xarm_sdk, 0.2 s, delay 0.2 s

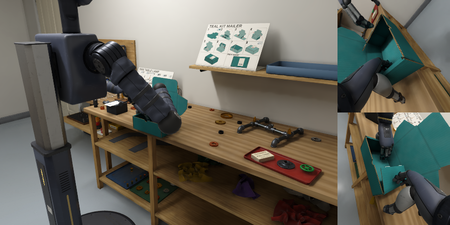R 466 -116 892, 8 -12 -99, 74 67 -2, 78, tips 15 0 124, 22 93 125, 4 93 125, -13 94 122, -28 95 107. L 529 119 802, 28 12 -95, -18 98 8, 94, tips 15 8 124, 21 -101 126, 4 -101 125, -13 -102 122, -28 -100 105. Base. Camera -461 -1004 1381, 70 64 -33, 67 -74 -1
right.set_servo_cartesian([465.6, -116.2, 891.7, -178.9, 8.0, 132.4])
right.set_gripper_position(689)
right.move_thumb(15.2, 0.1, 124.3)
right.move_index(21.8, 92.6, 125.1)
right.move_middle(4.1, 93.3, 125.3)
right.move_ring(-12.5, 93.9, 121.9)
right.move_little(-27.6, 94.8, 107.1)
left.set_servo_cartesian([528.6, 118.7, 801.8, 175.3, 17.0, -171.2])
left.set_gripper_position(829)
left.move_thumb(14.7, 7.6, 124.3)
left.move_index(21.1, -100.8, 125.6)
left.move_middle(4.2, -101.4, 124.8)
left.move_ring(-12.7, -101.6, 121.7)
left.move_little(-27.7, -100.3, 104.5)
base.move(0.0, 0.0, 0.0)

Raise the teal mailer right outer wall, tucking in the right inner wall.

right.set_servo_cartesian([481.8, -115.9, 881.2, -171.4, 13.3, 148.3])
right.set_gripper_position(705)
right.move_thumb(15.3, -0.1, 124.2)
right.move_index(22.8, 95.7, 125.0)
right.move_ring(-12.6, 94.1, 121.9)
right.move_little(-27.8, 95.2, 107.0)
left.set_servo_cartesian([524.4, 126.8, 785.6, 171.7, 16.2, -172.7])
left.set_gripper_position(696)
left.move_thumb(14.8, 7.5, 124.3)
left.move_index(26.9, -85.1, 128.0)
left.move_middle(4.1, -101.5, 124.8)
left.move_ring(-12.7, -101.8, 121.6)
left.move_little(-27.7, -101.0, 104.2)
